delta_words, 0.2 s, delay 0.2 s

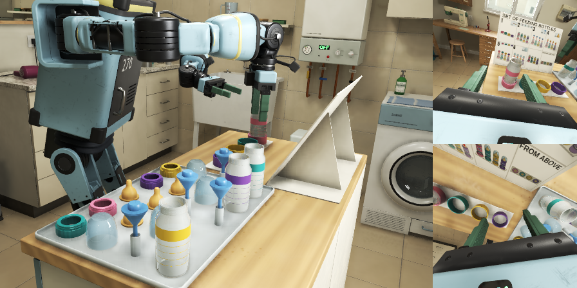R 128 243 1048, -1 100 0, 15 0 -99, 75. L 73 254 1417, 84 18 -51, -52 1 -85, 74. Base. Camera 416, 1 31 95, 100 -5 0

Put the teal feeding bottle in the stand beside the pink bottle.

R left 14 down 5 near 102 tipaway 0 L right 0 B500500500
